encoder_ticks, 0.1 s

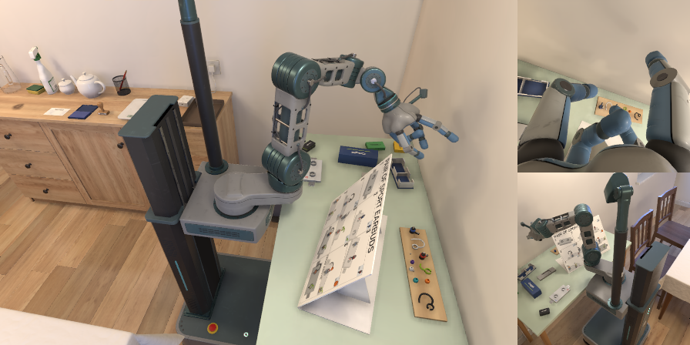R joints -12 -38 -1 115 54 34 118, 619 141 253, 65 -26 -71, -37 -93 0, 34, tips 0 -26 157, 93 0 158, 0 26 157, 24 0 99. Torso joints 577. Base. Camera 318 -704 864, -18 73 -66, 98 20 -5
1914,1614,2038,3360,2659,2431,3392,34,0,-26,157,93,0,158,0,26,157,24,0,99,577,0,0,2048

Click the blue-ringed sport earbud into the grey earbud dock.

1897,1652,2137,3318,2659,2455,3484,34,0,-26,157,93,0,158,0,27,158,23,0,99,577,0,0,2048
